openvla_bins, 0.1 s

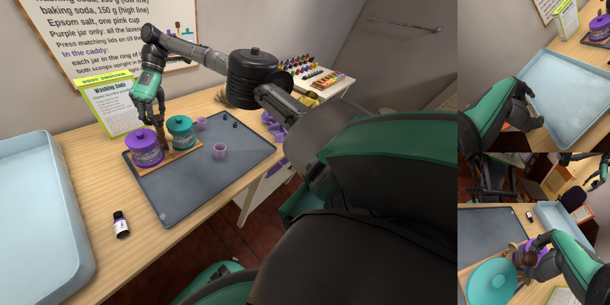R -235 -114 527, -8 67 73, -28 69 -67, 35, tips 15 21 125, 24 71 126, 6 72 126, -10 40 66, -21 39 59. L -538 159 59, -7 67 73, 45 68 -58, 29, tips 15 -17 124, 15 -78 125, 6 -44 74, -10 -40 66, -22 -39 59. Base. Head -42 42. Camera 494, 8 -67 -73

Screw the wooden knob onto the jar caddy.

128 128 128 127 135 136 43 128 130 128 128 128 128 128 127 128 128 128 128 128 128 128 128 128 128 128 128 128 77 128 128 128 128 128 128 128 128 128 128 128 128 128 128 128 128 128 128 128 128
